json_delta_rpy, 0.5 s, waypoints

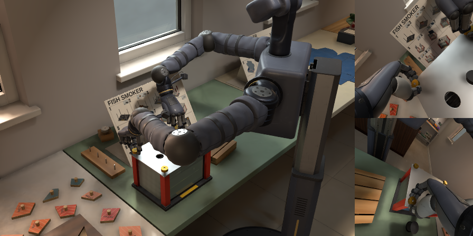R 411 41 183, -1 -1 -100, -76 64 0, 17, tips 13 32 123, 24 64 125, 6 64 124, -9 40 63, -21 39 57. L 503 240 182, 0 1 -100, -79 61 1, 19, tips 19 -30 124, 23 -67 126, 6 -61 125, -10 -40 62, -21 -40 56. Base. Camera -75 1307 1062, 30 -79 -53, -94 -35 -1

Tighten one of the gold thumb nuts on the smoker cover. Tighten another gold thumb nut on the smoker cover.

{"right": {"position": {"x": -0.8, "y": 0.6, "z": 1.0}, "rotation": {"roll": 0.2, "pitch": -0.4, "yaw": -38.2}, "grip": 0.00, "thumb": {"thumb_x": 7.5, "thumb_y": 12.4, "thumb_z": -3.1}, "index": {"index_x": -1.6, "index_y": -6.1, "index_z": -1.6}, "middle": {"middle_x": -0.4, "middle_y": -5.4, "middle_z": -2.4}, "ring": {"ring_x": -1.0, "ring_y": 0.0, "ring_z": -4.8}, "little": {"little_x": 0.1, "little_y": 0.8, "little_z": -3.7}}, "left": {"position": {"x": -1.3, "y": 0.5, "z": 0.2}, "rotation": {"roll": -0.6, "pitch": 0.1, "yaw": -38.1}, "grip": 0.06, "thumb": {"thumb_x": -8.8, "thumb_y": -12.4, "thumb_z": -4.2}, "index": {"index_x": -1.0, "index_y": 12.0, "index_z": -3.0}, "middle": {"middle_x": 0.0, "middle_y": 3.0, "middle_z": -1.0}, "ring": {"ring_x": 0.1, "ring_y": -1.0, "ring_z": -5.5}, "little": {"little_x": 0.4, "little_y": -0.8, "little_z": -4.1}}, "base": {"forward": -0.1, "left": 0.0, "turn_left": 0.0}}
